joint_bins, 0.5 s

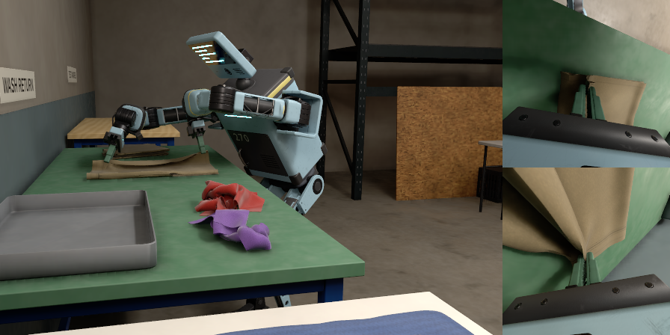R joints 113 37 -76 87 66 -58 88, 709 -159 45, 57 31 -76, 40 70 59, 4. L joints 135 -11 -93 100 -74 105 -98, 327 -59 59, 2 38 -92, 47 81 35, 6. Torso joints 287. Base. Camera 1576 1591 339, -67 -72 -17, -73 68 1

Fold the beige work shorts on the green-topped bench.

123 131 128 131 124 137 130 0 112 125 127 126 115 134 132 8 130 128 128 128
